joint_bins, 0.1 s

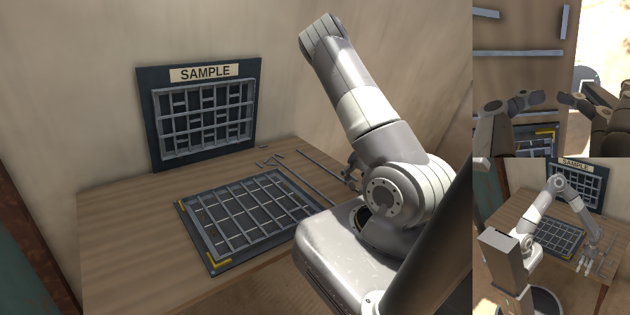R joints 4 55 -53 118 46 52 72, 343 -342 53, -10 1 -100, -100 2 10, 18, tips 0 -22 158, 30 124 157, 0 20 160, -30 125 157. Torso joints 808. Base. Camera -110 457 680, 74 -41 -53, -47 -88 3

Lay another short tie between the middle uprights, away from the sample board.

141 130 129 119 127 131 122 31 128 128 128 128 128 128 128 128 128 128 128 128 128 128 128 128
